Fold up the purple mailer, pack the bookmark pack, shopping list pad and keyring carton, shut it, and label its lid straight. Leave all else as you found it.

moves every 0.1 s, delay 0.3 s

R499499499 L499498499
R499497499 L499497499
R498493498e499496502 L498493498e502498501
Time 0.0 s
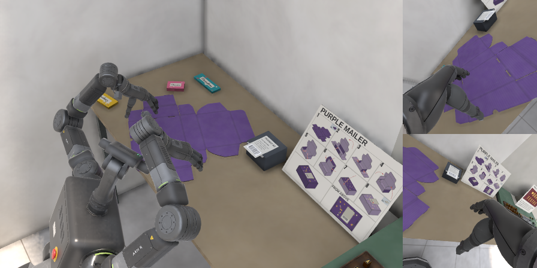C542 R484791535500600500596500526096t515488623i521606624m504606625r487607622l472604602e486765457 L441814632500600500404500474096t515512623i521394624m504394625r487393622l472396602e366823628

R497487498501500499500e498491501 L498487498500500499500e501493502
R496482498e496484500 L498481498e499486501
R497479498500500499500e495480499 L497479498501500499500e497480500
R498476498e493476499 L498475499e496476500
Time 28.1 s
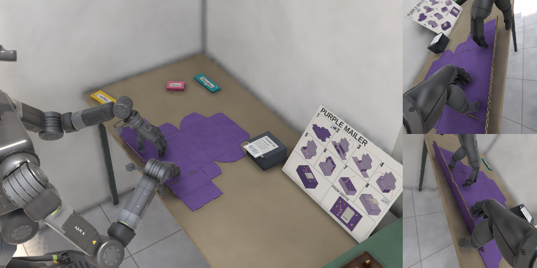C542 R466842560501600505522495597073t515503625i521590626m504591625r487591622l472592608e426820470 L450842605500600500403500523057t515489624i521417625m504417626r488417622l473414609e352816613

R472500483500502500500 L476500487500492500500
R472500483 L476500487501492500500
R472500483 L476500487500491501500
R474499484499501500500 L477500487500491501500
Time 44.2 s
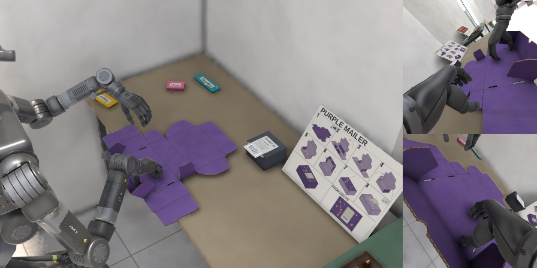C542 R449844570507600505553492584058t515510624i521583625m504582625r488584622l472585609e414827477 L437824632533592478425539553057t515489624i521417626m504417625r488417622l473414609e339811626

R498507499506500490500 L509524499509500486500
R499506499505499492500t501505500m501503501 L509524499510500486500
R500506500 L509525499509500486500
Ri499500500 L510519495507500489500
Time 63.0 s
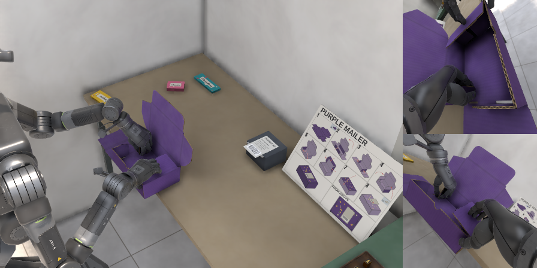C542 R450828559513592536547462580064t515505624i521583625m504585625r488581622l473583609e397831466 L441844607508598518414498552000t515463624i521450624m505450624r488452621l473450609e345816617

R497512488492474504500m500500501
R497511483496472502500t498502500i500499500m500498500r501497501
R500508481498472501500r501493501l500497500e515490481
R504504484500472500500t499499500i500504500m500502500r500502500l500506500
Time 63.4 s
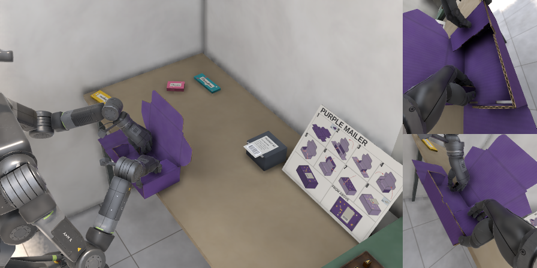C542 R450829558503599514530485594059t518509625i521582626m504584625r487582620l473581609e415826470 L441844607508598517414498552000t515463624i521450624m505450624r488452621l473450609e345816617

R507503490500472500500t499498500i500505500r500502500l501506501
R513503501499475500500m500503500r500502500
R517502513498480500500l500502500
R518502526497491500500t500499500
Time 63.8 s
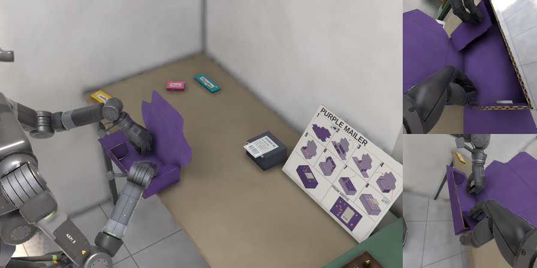C542 R449831552499599513493487599058t515510625i521582626m504584625r487585622l472581609e421822464 L441844607508598517414498552000t515463624i521450624m505450624r488452621l473450609e345816617

R516502532497500499500l499503499
R510502524497503499500
Rm499498501
R502501502500501500500l499503499
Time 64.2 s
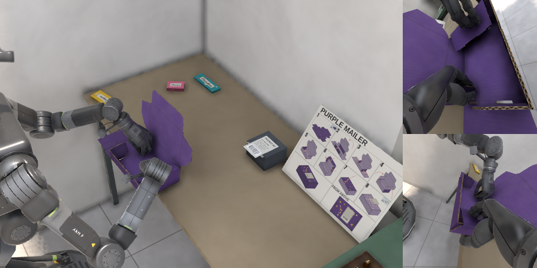C542 R454831556496599511467489594064t515508625i521586626m504588625r487587622l473588610e430817470 L441844607508598518414498552000t515463624i521451624m505450624r488452621l473450609e345816617

hold
hold
R501502501498494500500
R499504500497488499500
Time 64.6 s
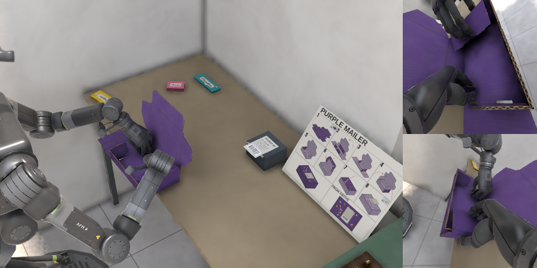C542 R456832562498600508469492595064t515508625i521586626m504587625r487587622l473588610e432816475 L441844607508598517414498552000t515463624i521450624m505450624r488452621l473450609e345816617

R497504501497485499500m501498499
R496504500497485499500
R497503501496485499500
R498504500496486499500t500502500i500498500m500497500r500498500l500499500
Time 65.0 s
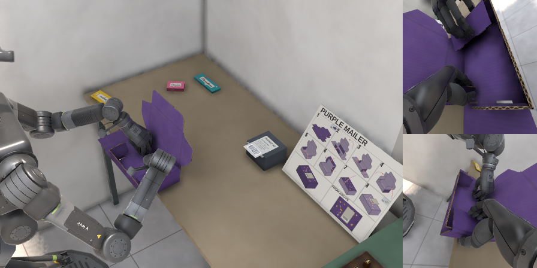C542 R455832562498600507462493592064t515508625i521586626m503587626r487587622l472589609e434815476 L441844607508598517414498552000t515463624i521450624m505450624r488452621l473450609e344816617

R499505500497491499500t500504500i500499500m500499500r500497500l500497500
R501506499497496498500t501517499i500492500m500496500r500494500l500495500
R503505499497499498500t502534494i500483498m500491499r500495500l500497499
R503505499497500499500t502531494m500490499
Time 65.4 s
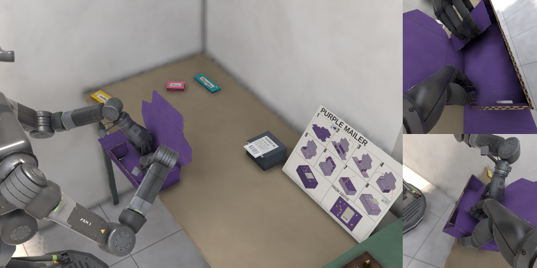C542 R454833561499600503445497584063t515508625i521586626m504586625r487587622l472589609e437812480 L441844607508598517414498552000t515463624i521450624m505450624r488452621l473450609e344816617

R502506500498500499500t502530492i499481497m500488499r500497500l499499498
R501507501498500499500t503529491i499482497m500489499r500492500l499494499
R501507502498500499500m501490499r500490500l500491500
R501508502497500499500t502523493i500487497
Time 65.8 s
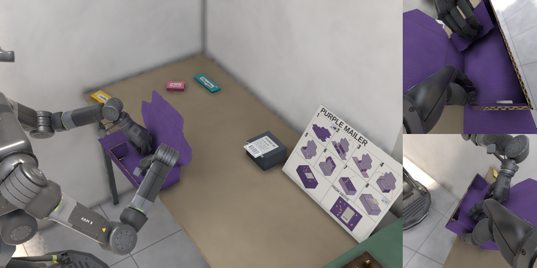C542 R454835559501600498441502581040t515522624i521576625m504578624r487581622l473581610e438811480 L441844607508598518414497552000t515463624i521451624m505450624r488452621l473450609e344816617

R501510501497500499500t502520495i500489498m500493499l500496500
R502512500497500499500t502523494i500488497m500493498
R503514499497501498500t503532488i500484495m500491497
R503516498496501498500t504534487i499483495m500490497
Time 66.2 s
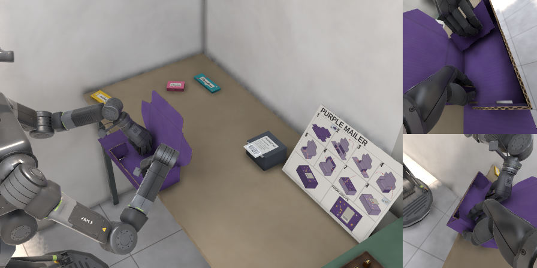C542 R455835559503600496441505580033t515525623i521571625m504574625r487571622l473573609e438811480 L441844607508598518414498552000t515463624i521450624m505450624r488452621l473450609e345816617

R504518497i499482495
R504519497496500499500t504534486r500494498
R505519496498501500500t504534486i500481495
R505519495500501502500t504535485m500489497
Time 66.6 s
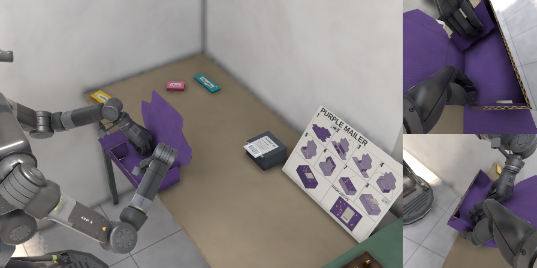C542 R455836559506600494441508580031t515527623i521571624m504573624r487570622l472572609e439810480 L441844607508598518414498552000t515463624i521450624m505450624r488452621l473450609e345816617

R506519495502501504500
R506519495503501504500
R505518495503501504500
R505516495503501504500
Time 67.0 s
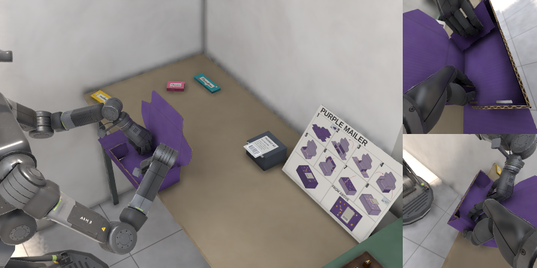C542 R456836558505600496441506580030t516528622i521572625m504574624r487570621l472572609e439811479 L441844607508598517414498552000t515463624i521450624m505450624r488452621l473450609e345816617

R505515495503501504500t504531487i499478494r501494499
R505515496504502505500
R505514496504502505500
R504513496504501505500
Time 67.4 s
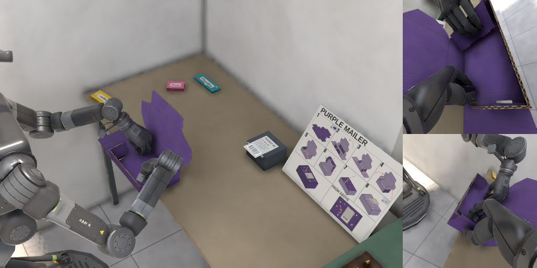C542 R456836558500600503440498580028t516531621i522574625m504575625r487572622l472572609e437812477 L441844607508598517414498552000t515463624i521450624m505450624r488452621l473450609e345816617

R504511496504501505500
R504510497505501505500
R504508497506501505500t503525489r500492498
R503507497506501505500
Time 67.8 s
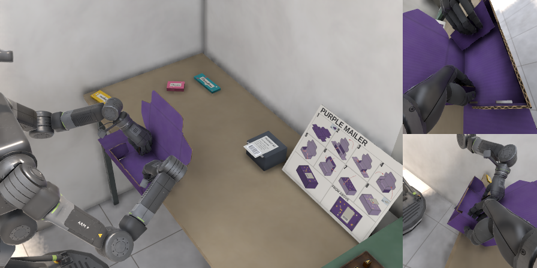C542 R457836557493599512441486579026t516535620i522576626m504576625r488574622l472572609e436813475 L441844607508598517414498552000t515463624i521450624m505450624r488452621l473450609e345816617

R503506497505501505500
R503505498505501505500
R503505498505501505500
R503504498504501504500
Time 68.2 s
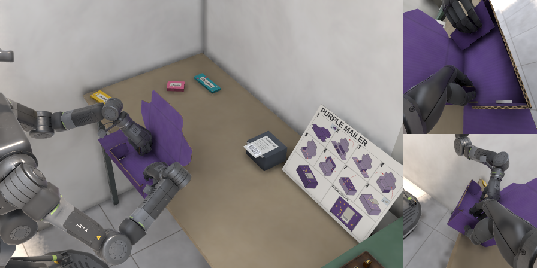C542 R457837556486597520442476577024t516537619i522576626m504576625r487575622l472572609e434814474 L441844607508598517414498552000t515463624i521450624m505450624r488452621l473450609e345816617

R502504499503501503500t503522491i499475493m501486496
R502504499
R502504499500501501500
hold
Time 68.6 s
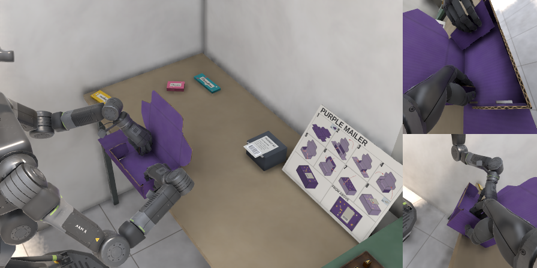C542 R457837556481595526443468576022t516538619i521576626m503576625r487575622l472572609e433815473 L441844607508598517414498552000t515463624i521450624m505450624r488452621l473450609e345816617

hold
R502504499503501503500
R503503499505501505500
R503502498507501506500
R503502499507501505500t504521491r501491498l500497500
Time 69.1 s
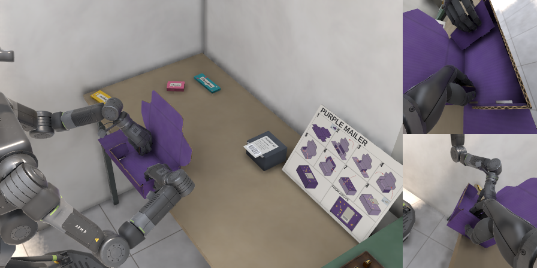C542 R457836556480594528444466575022t516539619i522575626m504575625r487575622l472572609e433815473 L441844607508598517414498552000t515463624i521450624m505450624r488452621l473450609e344816617

R503502499
R502501499502501502500
hold
Rt504522490l500499500
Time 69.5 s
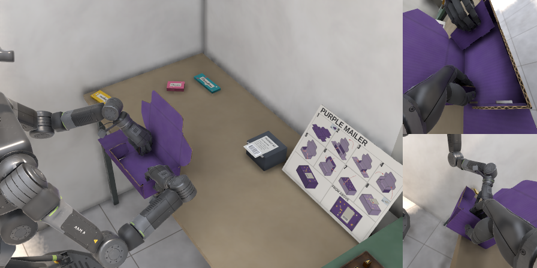C542 R457836556475591534446458573021t515539619i521574626m504575625r487574622l472572609e431816473 L441844607508598517414498552000t515463624i521450624m505450624r488452621l473450609e344816617

R502502500
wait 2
R502501499503501503500
R503501499506501505500
R503500499507501506500
R503500499507501506500i499478493l501498499
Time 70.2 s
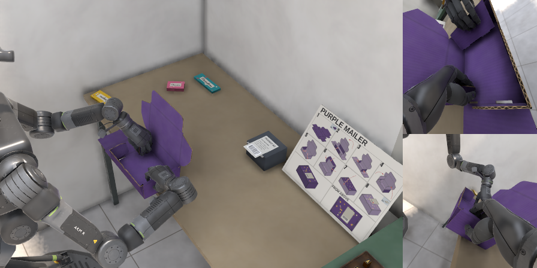C542 R457836556474589537447455572020t516538619i522573626m504574625r488573622l472572610e431816473 L441844607508598517414498552000t515463624i521450624m505450624r488452621l473450609e344816617

R503499499505501504500
hold
hold
R501500501500500500500
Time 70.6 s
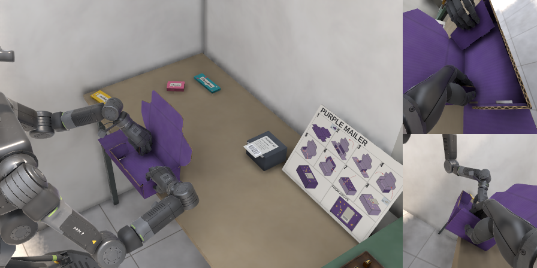C542 R457836555468584544450446567020t515538620i521572625m504573625r488573622l472572609e430817473 L441844607508598517414498552000t515463624i521450624m505450624r488452621l473450609e344816617

hold
Rt505523489i499480494m500490497
hold
R501500501500500500500
hold
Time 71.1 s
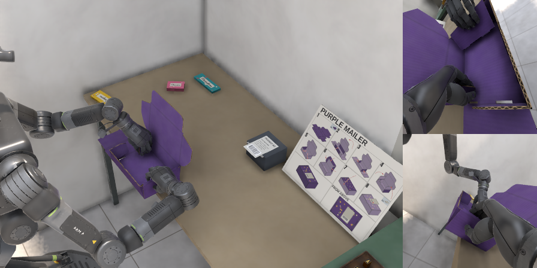C542 R457836556468584543449446567020t515538620i521572625m504573625r488572622l473571609e430817473 L441844607508598517414498552000t515463624i521450624m505450624r488452621l473450609e344816617

hold
hold
Ri499481494l500499500
Rt502511496i500491498m500496499r500497499
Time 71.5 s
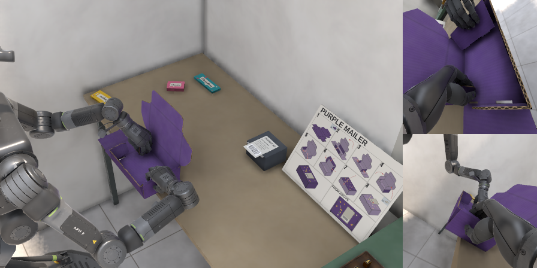C542 R457836556469585543448447567020t516538620i521572625m504572625r488572622l473571609e430817473 L441844607508598517414498552000t515463624i521450624m505450624r488452621l473450609e344816617

Rt500499500i501500500m500501500r500501500l500501500
Ri500501500
Rt500499500i500501500m500501500r500501500l500502500
Rt500499500i500501500m500501500r500502500l500503500
Rt500497500i500502499m500502499r500503500l500504500
Rt500496500i500503499m500503499r500503500
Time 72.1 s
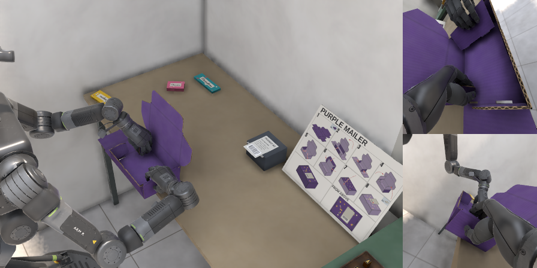C542 R457835556468584543449446567024t515536620i522575626m504575626r487574622l473572609e430817473 L441844607508598517414498552000t515463624i521450624m505450624r488452621l473450609e344816617

Rt501498500i500501499m500501499l500501500
R499499501497503498500t500487503i500505501m500506500r500506499l500506500
R494494501491507492500t500482504i499510501m501510500r501511499l500510500
R489492500486511488500t499483503i499510500m501510500r500507499
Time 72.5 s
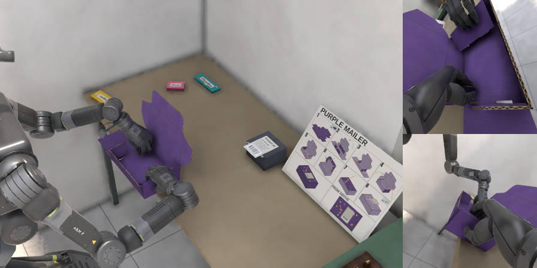C542 R457835556468584544449446567030t515533620i521578625m504578625r487577622l473576609e430817473 L441844607508598517414498552000t515463624i521450624m505450624r488452621l473450609e344816617

R486495499484513487500t500489501i499507499m501507499r500501500l500504500
R486499497483515487500m499500500
R487502496483515488500i500498500m499497500
R486503496486518490500i501496501m500496501r500498500
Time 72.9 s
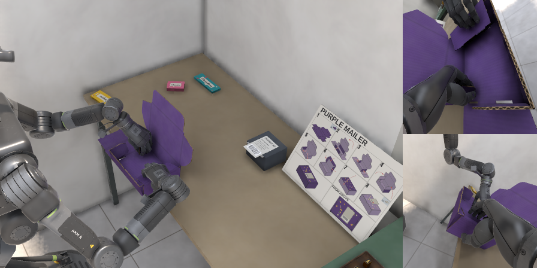C542 R455834555483592534452462579060t515515624i521589625m504589625r488587621l473586609e428818468 L441844607508598518414497552000t515463624i521450624m505450624r488452621l473450609e344816617

R485503496489521493500t500499501i501494501m500496501r500497500
R485503500492523497500i500495500m501496500e482511498
R487503506493524498500t500499500m500496500r500496500e482513509
R491503513493524499500r501496500e486512520
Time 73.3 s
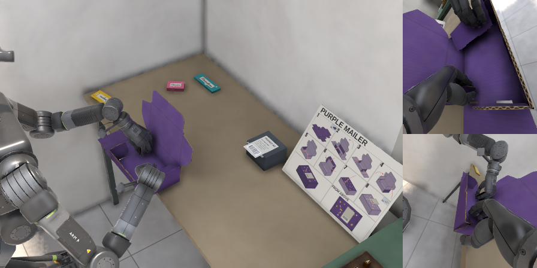C542 R449834552505599515469487594062t515511624i521588625m504589625r487586621l473586609e426818462 L441844607508598517414498552000t515463624i521450624m505450624r488452621l473450609e345816617

R497502519492524500500m500499500r501496500
R502502519494519501500m500499500
R506502514m500499500
R508502508498502500500
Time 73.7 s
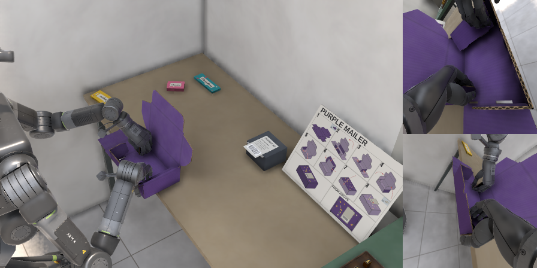C542 R444835554510599503501497600059t515510624i521584625m504585625r488583621l473586609e419823464 L441844607508598517414498552000t515463624i521450624m505450624r488452621l473450609e345816617

R509501505r499500501
R508503504499502501500t499501500r499501501
R507506503498506503500
R506507502496508504500r499501500
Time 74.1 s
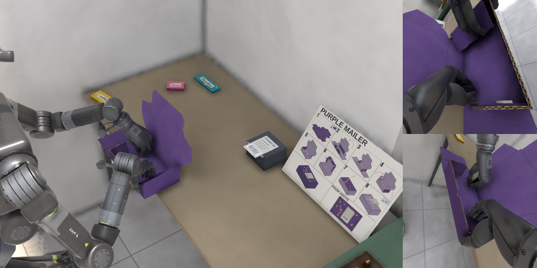C542 R446835559510599497514502599060t516509624i521584625m504584625r488582621l473586609e419824472 L441844607508598517414498552000t515463624i521450624m505450624r488452621l473450609e345816617

R506508500496509504500t498502500
R506509499496509503500t498503500
R506510497496510503500t498503500
R505510497496508503500t498504500
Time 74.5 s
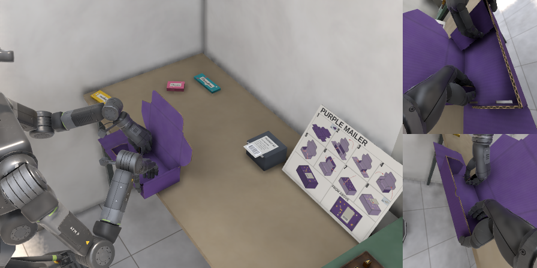C542 R447836560506600493521505598060t516508624i521584625m504584625r488584622l473586609e420824475 L441844607508598517414498552000t515463624i521450624m505450624r488452621l473450609e345816617

R505510496
R505509496497503502500r497497501
Rt500504501r497496501
Rl499499501
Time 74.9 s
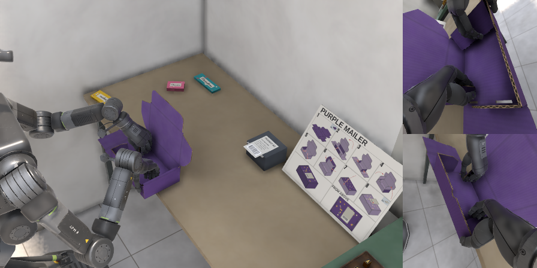C542 R447837560503600491530508595060t514509624i521584625m504584625r490586621l473587609e419824477 L441844607508598517414498552000t515463624i521450624m505450624r488452621l473450609e345816617

Rt500505500r496495501
Rt501502500i500499500r496496501l499496501
R505508496498501502500t501507499i500496500m500498499r497491501l499493500 L497521501t501487496i500504498
R503504497499496501500t501513499i500493500m500496500 L496517501502500501500t500496499i500501500m500501500
R501500498500492499500i500494500r498492500 L496511501503500498500t500501500i500499500m500499500r500499500l500499500
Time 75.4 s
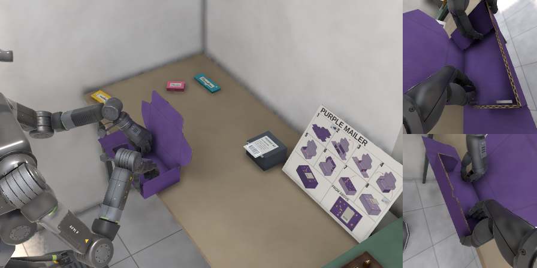C542 R447837560504599491531508595059t514510625i521584625m504584625r490587621l473587609e419825477 L441844607508598517414498552000t515463624i521450624m505450624r488452621l473450609e345816617

R501500498500494500500i500495500m500496500r499491500l499495500 L496505501504500495500t500502500i500499500m500498500r500498500l500498500
Rt499507500i500498500r499489500l500494500 L496500501504500495500t500502500i500498500m500498500r500498500l500497500
Rt499504500 L497495501503500496500t500502500i500497500m500497500r500497500l500497500
Rt499503500i500499500m500497500r499490500l500494500 L499493501502500497500t500503500i500497500m500497500r500497500l500497500
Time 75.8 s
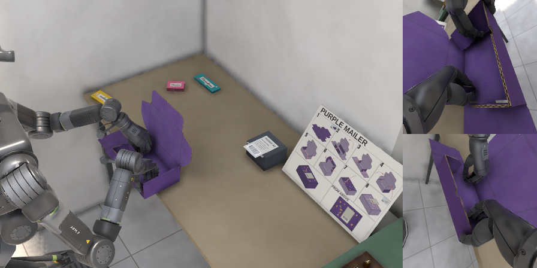C542 R447837560506600492523506597049t516514625i521577625m504580625r488585622l473582609e419824476 L441844607511597519414500552000t515464624i520449624m505449624r488451621l473449609e343817617

Rr500493500 L501494501r500498499
R499500499500500500500l500497500 Lt500502499l500499500
Ri500499500m500498500r500495499l500497500 L500499500
Lt500494500i500500501m499502501r500501501l499500500
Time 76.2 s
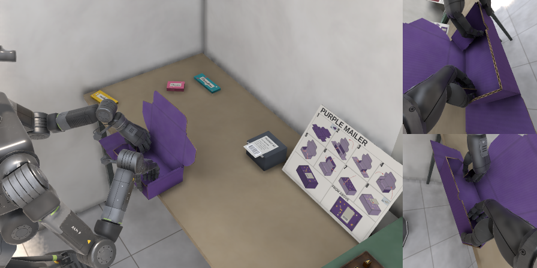C542 R448837559505600492523507597043t515518625i521575625m504577625r487575622l473575609e420824476 L440842607517596523414502552008t515468625i521446624m505446624r488447621l473445609e339818617

Ri500499500 Lt500494500i500502501m499503501r500503501
Rm500499500r500497500l500499500 Lt500499500m500504500
Rt500493500i500509500m500509500r500511500l500513501 Li500505500r500499500
Rr500513500l500515500 Lt501490497i500503498r500502499l500501500
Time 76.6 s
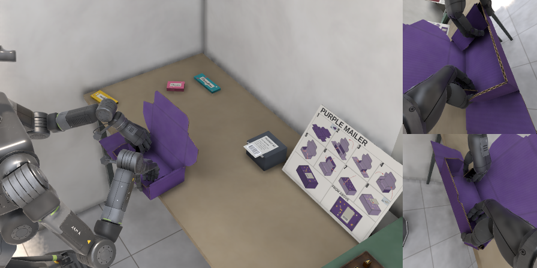C542 R448837559505600492522507597041t515518625i521574625m504574625r487571621l473571609e420824476 L440842608517596523414502552008t515468625i521445625m504446625r487446621l473444609e339818617

Rr500512500 Lt502481495i500506497m500502499r501503499
Rt500499500i500501500m500501500r500504500l500502499 Lt502477492i500507496m500504497l500502499
Rt500498500i500501500m500501500r500502500l500501500 Lt501482494m500506497r501504498
Rr500502500 Li499509496m501507496l500501500
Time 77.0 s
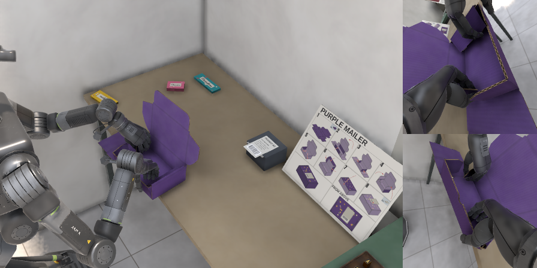C542 R448837559505600492522507597052t515514625i521581625m504581625r487579622l473582610e420824476 L440842608517596523414502552003t515467624i521449625m504449625r487447622l472444609e339818617

hold
R500499500 Lr500502499
hold
R499499499r500499500 L500498499
